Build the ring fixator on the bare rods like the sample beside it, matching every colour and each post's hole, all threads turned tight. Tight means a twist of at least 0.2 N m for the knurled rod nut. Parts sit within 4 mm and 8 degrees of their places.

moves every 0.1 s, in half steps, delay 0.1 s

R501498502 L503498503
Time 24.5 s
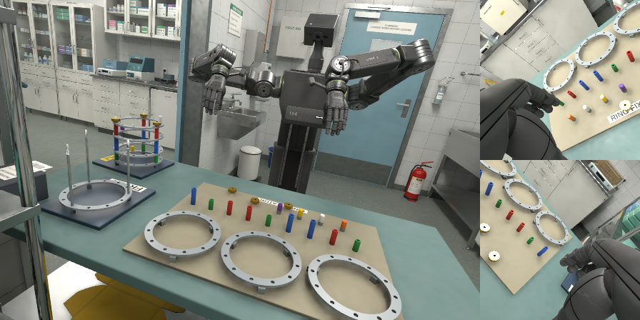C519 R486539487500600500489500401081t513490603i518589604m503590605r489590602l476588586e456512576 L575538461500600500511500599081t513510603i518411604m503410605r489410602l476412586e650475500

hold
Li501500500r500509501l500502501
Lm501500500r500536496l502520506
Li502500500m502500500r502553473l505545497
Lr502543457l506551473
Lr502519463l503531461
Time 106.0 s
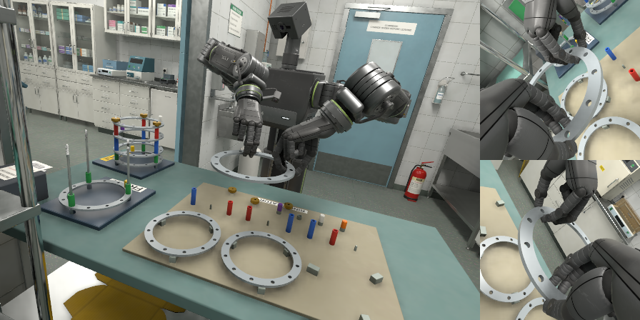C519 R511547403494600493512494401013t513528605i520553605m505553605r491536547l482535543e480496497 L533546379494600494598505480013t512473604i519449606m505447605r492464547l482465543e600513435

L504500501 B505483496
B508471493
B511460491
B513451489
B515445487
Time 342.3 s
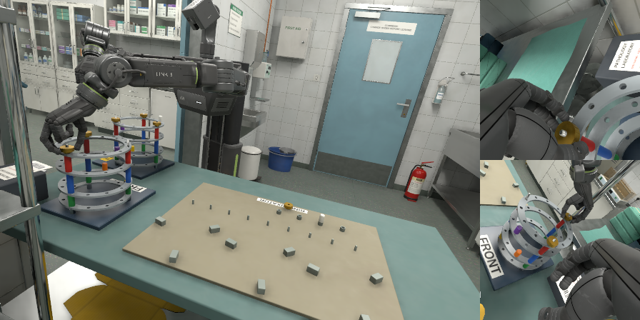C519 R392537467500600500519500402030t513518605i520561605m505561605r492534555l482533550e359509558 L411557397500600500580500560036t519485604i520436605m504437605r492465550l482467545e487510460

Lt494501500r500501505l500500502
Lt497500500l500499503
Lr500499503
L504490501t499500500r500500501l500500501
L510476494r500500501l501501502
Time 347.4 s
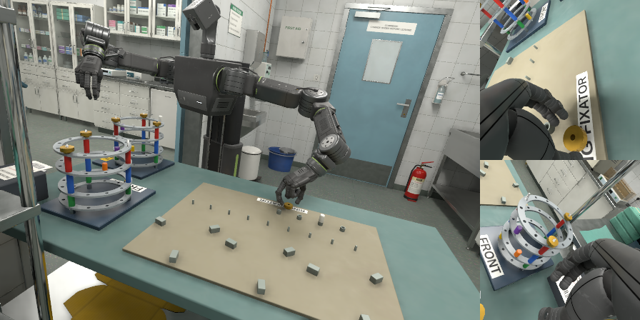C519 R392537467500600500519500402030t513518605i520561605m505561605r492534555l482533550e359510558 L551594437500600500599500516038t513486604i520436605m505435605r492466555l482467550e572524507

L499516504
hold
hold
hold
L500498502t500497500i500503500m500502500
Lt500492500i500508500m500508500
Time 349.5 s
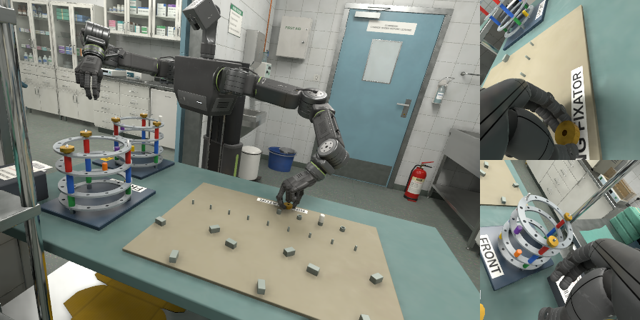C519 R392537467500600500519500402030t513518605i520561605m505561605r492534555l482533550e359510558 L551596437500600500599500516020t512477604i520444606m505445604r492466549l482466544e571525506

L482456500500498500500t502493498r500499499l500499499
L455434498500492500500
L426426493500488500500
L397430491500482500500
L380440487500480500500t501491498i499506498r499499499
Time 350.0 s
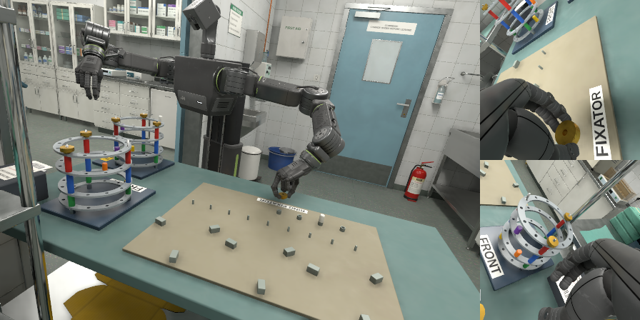C519 R392537467500600500519500402030t513518605i520561605m505561605r492534555l482533550e359510558 L544586436500600500598499521020t513477604i520444606m505445604r492465548l482465543e572523508

L370446486500478502500t501490498i499507498m500503499
L366448485500478502500t501489498
L366450485498476501500i499508498m500504499
L365450487500476502500
L365450487500476502500
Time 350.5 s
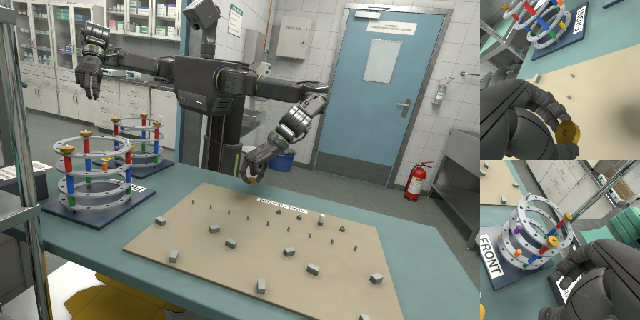C519 R392537467500600500519500402030t513518605i520561605m505561605r492534555l482533550e359510558 L515575432501600500593499537019t513476604i521444605m505445604r491464547l482465543e570517503

L366450485500476502500
L366450485500478502500
L366450485498478501500
L365450487500476502500
L365450487500476502500
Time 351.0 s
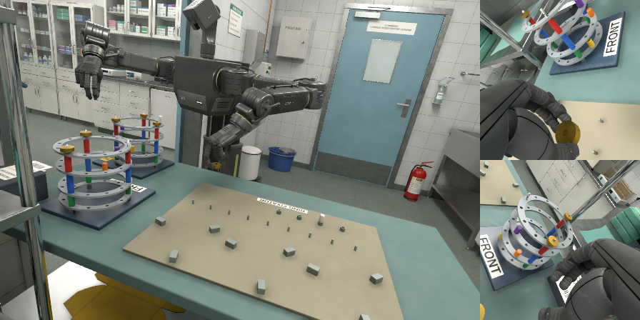C519 R392537467500600500519500402030t513518605i520561605m505561605r492534555l482533550e359510558 L488565428501600500586499551019t513476605i521444605m505445604r491464547l482465543e563516489

L366448485500476502500
L366450485498476501500
L366450485498476501500
Re502500499 L365450487498476501500t502488497i498508498m500503499e399494421
L365448487498476501500
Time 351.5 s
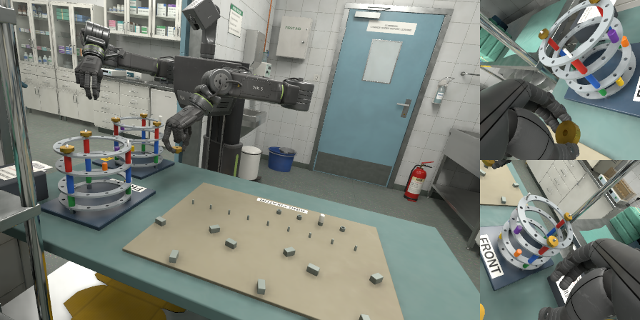C519 R392537467500600500519500402030t513518605i520561605m505561605r492534555l482533550e359509558 L461556424501600500576499565019t513476605i520444605m505445604r491464547l482465543e546517473

L368448486498476501500
L372450487498478501500
L392466489500480502500
L423492495
L457508498500492500500
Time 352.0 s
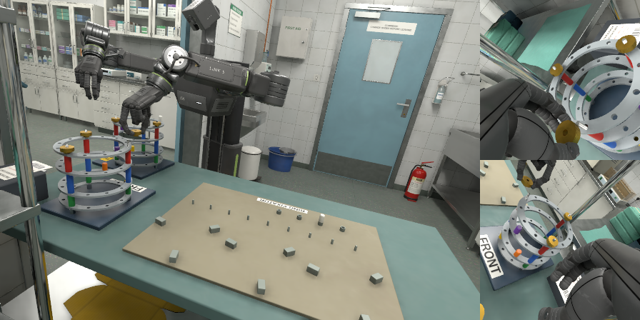C519 R392537467500600500519500402030t513518605i520561605m505561605r492534555l482533550e359509558 L439548421500600500567500574019t513476605i520444606m505445604r491464547l482465543e528514463

L481512502
Lt501493498i499506498m500501500
hold
hold
Lt501492498
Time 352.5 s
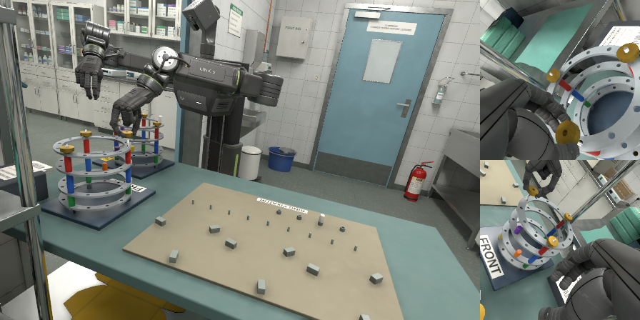C519 R392537467500600500519500402030t513518605i520561605m505561605r492534555l482533550e359509558 L435550421500600500565500576020t513477604i520444605m505445605r491464547l482465543e522515461

hold
L502500500498500501500
L504502499496500501500
L506502499494500499500
L506502499494500499500
L504502501
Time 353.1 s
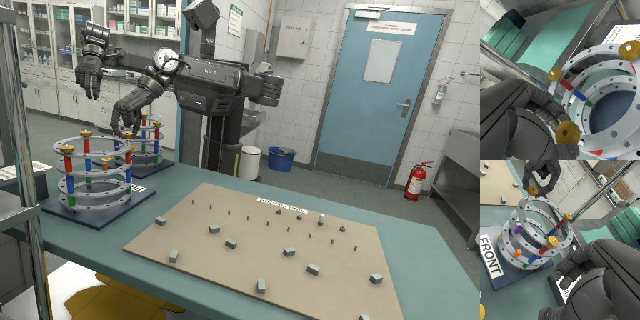C519 R392537467500600500519500402030t513518605i520561605m505561605r492534555l482533550e359509558 L436551420500600498565501576020t513477604i520444605m505445605r491464547l482465543e523515462

L501502502
L501504502
L500506502
L500508502
L499510504
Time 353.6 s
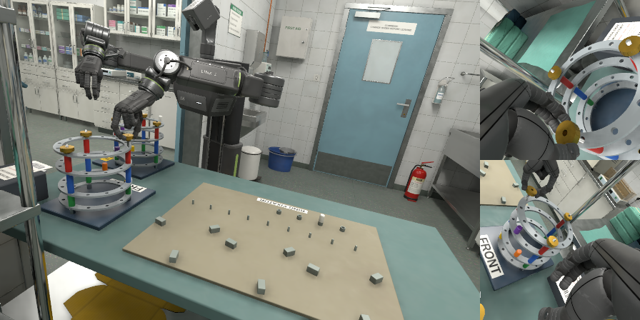C519 R392537467500600500519500402030t513518605i520561605m505561605r492534555l482533550e359509558 L436552420500600497565502576020t513477604i520444605m505445605r491464547l482465543e524515462

L499512504
L499514504
L501512502
L501510502
hold
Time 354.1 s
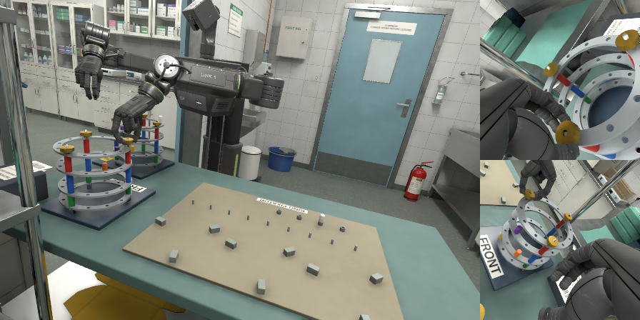C519 R392537467500600500519500402030t513518605i520561605m505561605r492534555l482533550e359509558 L436555420501600497565502576020t513477604i520444605m505445605r491464547l482465543e524516462

L499502504500506500500
L500500502500538500500
L500500502500576500500t500491498m500502499
L500500502498604500500
L500498500498612501500t500491498i500507499m500503499
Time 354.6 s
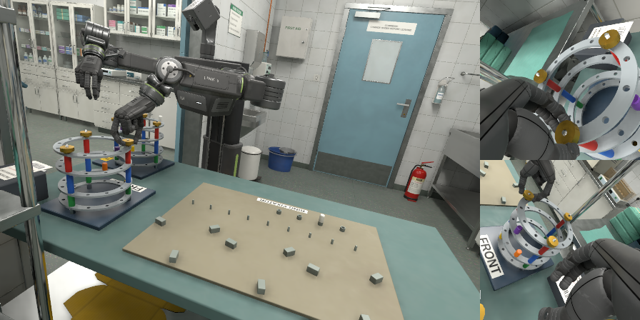C519 R392537467500600500519500402030t513518605i520561605m505561605r492534555l482533550e359509558 L436555420501600498586501552019t513476604i519444605m505445605r491464547l482465543e525517462

L498498501497586503500t500490497i500508498e483506494
Lt500489497i499508498m500504499
hold
Lt500490498i499506499m500502499
Lt500492498
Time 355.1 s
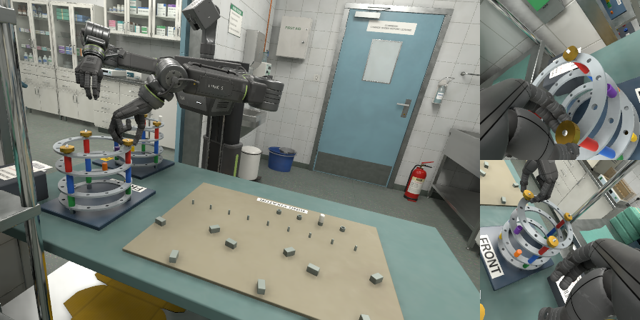C519 R392537467500600500519500402030t513518605i520561605m505561605r492534555l482533550e359509558 L436555420498600497599502517019t513477604i520444605m505446605r491464547l482465543e523518462

Lm500501499
hold
Lt500496499i500503499m500501500
Lt500499500i500499500m500500501
L496498501501500504500t500501500m500499500
L491496502502500511500t500501500i500498500m500498500
L487494501500500516500t500502500i500498500m500497500
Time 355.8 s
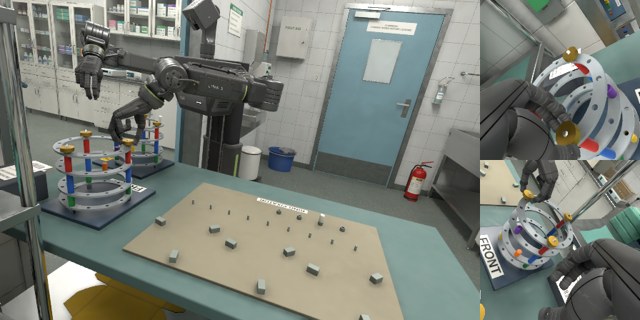C519 R392537467500600500519500402030t513518605i520561605m505561605r492534555l482533550e359509558 L436555420496600497599504516024t513480605i520443606m505444605r491464547l482465543e524518462

L485492501499500520500t500501500i500497500m500497500
L483494492500502516500t500506499i500492500m500492500r500501503l500500502
L481496477t500504499l500501503
L474498469499500506500t500502499r500502504l500502505
L465498475m500498501r500501504
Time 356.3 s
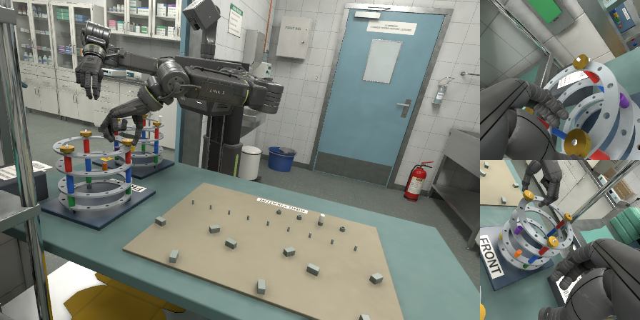C519 R392537467500600500519500402030t513518605i520561605m505561605r492534555l482533550e359509558 L432554416487599498598514516045t513493604i520435606m505436605r491466550l482466546e522520461

L459498492t499495500r500501504l500500502
L457498517t500494500m500499500r500500504l501500501
L470498540500500500500t501495500r500500502l501500501
L489498557t503496500r500500501
L509498558t506498500l500500501
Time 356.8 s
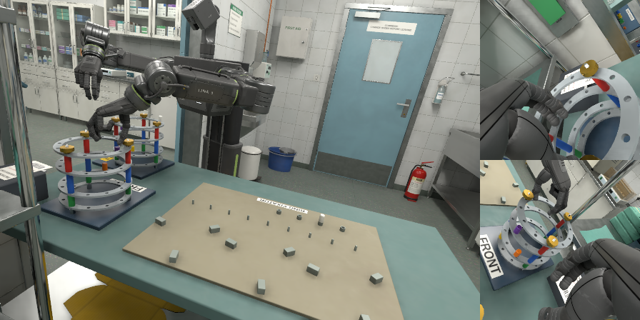C519 R392537467500600500519500402030t513518605i520561605m505561605r492534555l482533550e358509558 L425554419486599497598514516036t508483603i520434606m505434605r491466555l482467549e518520460

L531500544t507502501l500500501
L543500518t506505501
L544500486t501503501
L531500462t498503500e502496500
L511500451
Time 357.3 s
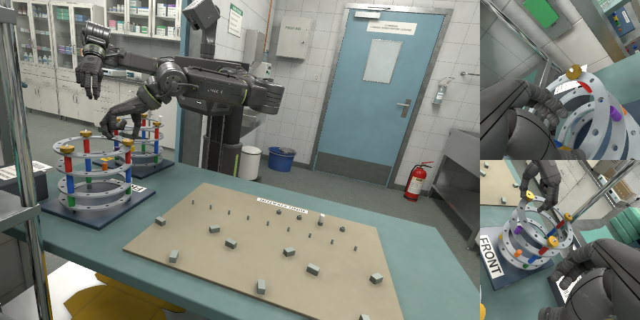C519 R392537468500600500519500402030t513518605i520561605m505561605r492534555l482533550e359509558 L432554421486599498598514516039t519486604i520434606m505434605r491466555l482467550e524520462

L490498453t492502500
L469500464t490497500
L456500488t492492500
L455498516t496492500
L468496540t501497500
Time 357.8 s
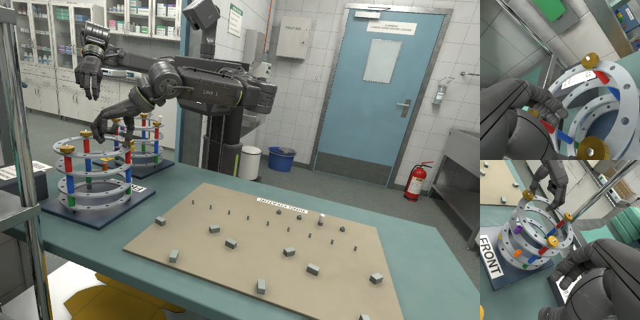C519 R391537467500600500519501402030t513518605i520561605m505561605r492534555l482533550e359509558 L427555415486599498598514516040t509487604i520434606m505434605r491466555l482467550e517520460

L489496557t503500500
L510498556
L531500542t506505500
L542500516t505507501
L544500486t503508501
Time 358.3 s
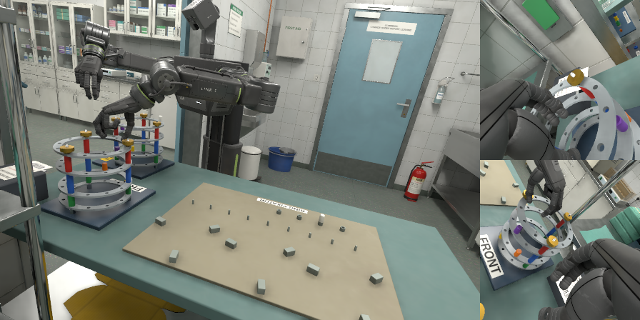C519 R392537468500600500519500402030t513518605i520561605m505561605r492534555l482533550e359509558 L428554423486599497598514516039t514485604i520434606m505434605r491466555l482467550e523520461

L533500463t500503500
L514500450
L490500453t493501500
L469500464t491497500
L458500488t492493500e454494487
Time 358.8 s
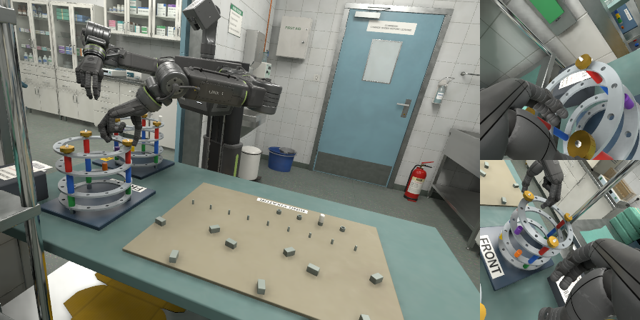C519 R392537467500600500519500402030t513518605i520561605m505561605r492534555l482533550e359509558 L431555415486599498598514516046t513493605i520434606m505434605r491466555l482467550e520521461

L455498516t496492500
L470496540t499494500
L489496557t502498500
L512498556t505501500
L531500542t506504500
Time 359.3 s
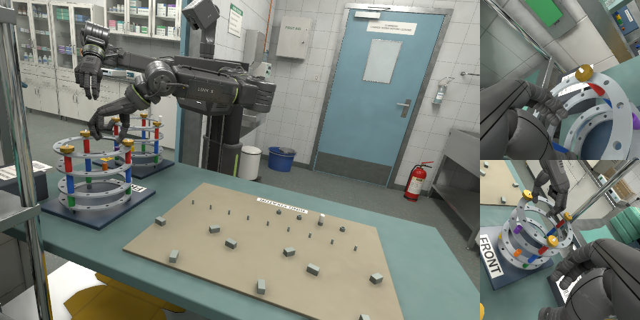C519 R392537467500600500519500402030t513518605i520561605m505561605r492534555l482533550e358509558 L425554421486599497598514516034t509481604i520434606m505434605r491466555l482467550e520519460

L542500516t506506501
L544500486t504508501
L533500463
L514500450t498505500
L490500453t493504500
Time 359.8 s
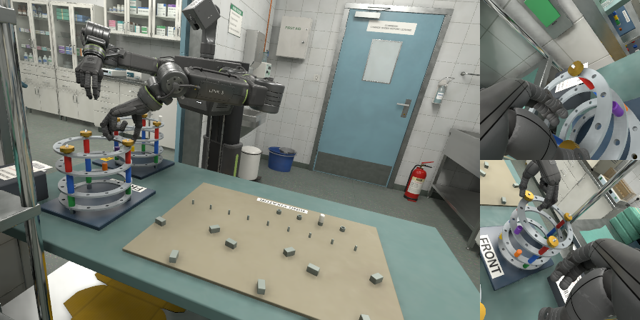C519 R392537468500600500519500402030t513518605i520561605m505561605r492534555l482533550e359509558 L432554419486599498598514516044t521491605i520434606m505434605r491466555l482467550e524520462

L469500464
L458500488t491494500
L455498516t495491500
L468496540t498493500
L489496557t501494500e518492504
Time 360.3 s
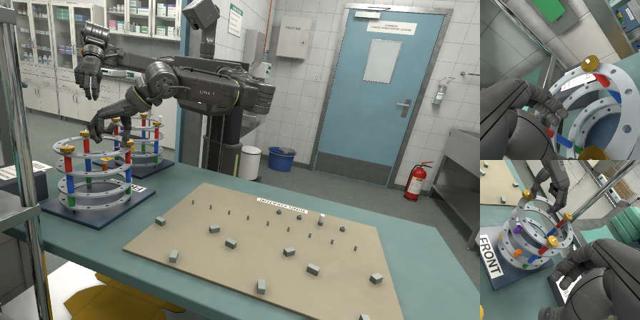C519 R391537467500600500519500402030t513518605i520561605m505561605r492534555l482533550e358509558 L426555416486599498598514516041t507488604i520434606m505434605r491466555l482467550e517520460

L510498556t504496500
L531500542t507501500
L541500518t507505501
L544500486t505507501
L541502473502500492500t502509501
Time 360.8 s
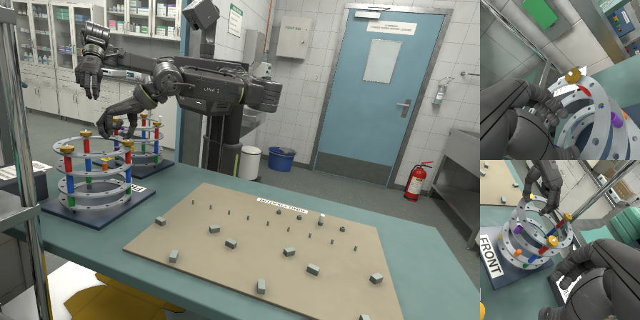C519 R392537468500600500519500402030t513518605i520561605m505561605r492534555l482533550e359509558 L429555423486599497598514516033t514480604i520434606m505434605r491466555l482467550e523519461

L538504476503500478500t499509501
L532504487504500472500t494509500
L520502494503500478500t492505500
Lt496500500
L503496505t499497500
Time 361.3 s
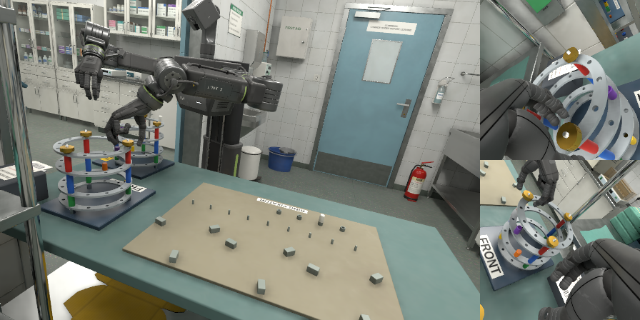C519 R392537467500600500519500402030t513518605i520561605m505561605r492534555l482533550e359509558 L436556419499600500599501516044t512491604i520434606m505434605r491466555l482467550e522518461

hold
hold
L489496502497500514500
L480494497496500528500
L477494484496500528500
